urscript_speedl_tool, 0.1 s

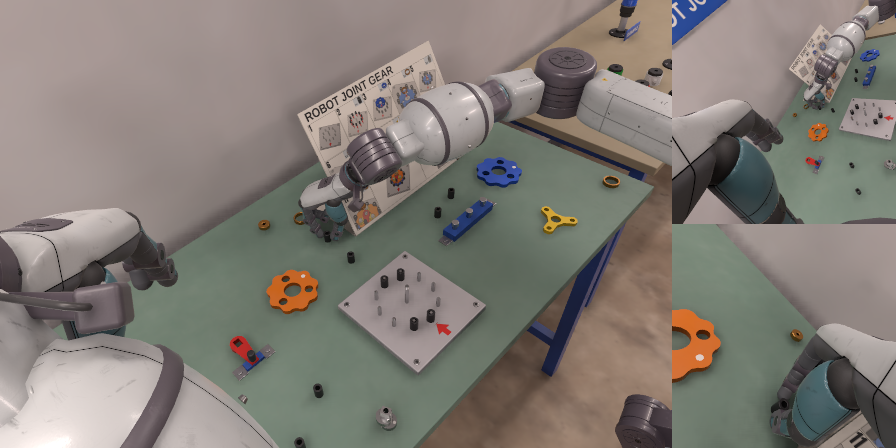R -96 794 785, 0 100 1, -92 0 39, 5, tips 21 39 153, 24 74 155, 9 54 93. L -196 341 229, 0 100 0, 8 0 -100, 119, tips 21 14 152, 30 -130 154, 6 -130 154. Base. Camera 820, -7 70 71, 100 9 0

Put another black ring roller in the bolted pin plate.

speedl(in_tool([0.026, -0.016, -0.065, 0.00, 0.00, 0.00]), a=5) # right
rq_move(255) # right
set_thumb([0.000, 0.000, 0.000]) # right
set_index([0.000, 0.000, 0.000]) # right
set_middle([0.000, 0.000, 0.000]) # right
speedl(in_tool([0.000, 0.000, 0.000, 0.00, 0.00, 0.00]), a=5) # left
rq_move(0) # left
set_thumb([0.000, 0.000, 0.000]) # left
set_index([0.000, 0.000, 0.000]) # left
set_middle([0.000, 0.000, 0.000]) # left
set_base([0.000, 0.000, 0.00])
